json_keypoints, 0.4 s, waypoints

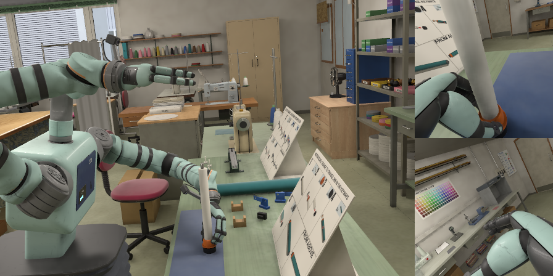R 442 -326 540, 90 38 -21, 39 -92 3, 81, tips 13 -10 103, 18 89 104, 3 90 105. L 458 -17 41, -33 -43 -84, -70 71 -9, 28, tips 13 -17 104, 17 -58 105, 3 -57 105. Base. Camera 504 -1191 599, -2 98 -21, 100 1 -8
{"right": {"points": [333.5, -371.4, 565.9, 421.7, -279.6, 538.9, 461.3, -372.1, 541.5], "thumb": [12.6, -10.3, 103.3], "index": [17.8, 89.0, 104.3], "middle": [3.4, 89.6, 105.3]}, "left": {"points": [497.1, 33.9, 142.5, 441.2, -0.2, 39.1, 474.6, -34.1, 43.3], "thumb": [13.0, -17.5, 104.4], "index": [17.5, -58.4, 105.3], "middle": [3.0, -57.3, 105.3]}, "base": [0.0, 0.0, 0.000]}

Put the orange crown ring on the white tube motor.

{"right": {"points": [333.5, -372.3, 565.4, 421.8, -280.5, 538.6, 461.4, -372.9, 541.3]}, "left": {"points": [480.1, 43.0, 141.6, 442.7, -9.2, 38.8, 471.7, -24.9, 41.6], "thumb": [13.8, -28.4, 102.6], "index": [17.0, -50.6, 103.5], "middle": [3.3, -54.2, 105.7]}, "base": [0.1, -0.5, 0.000]}
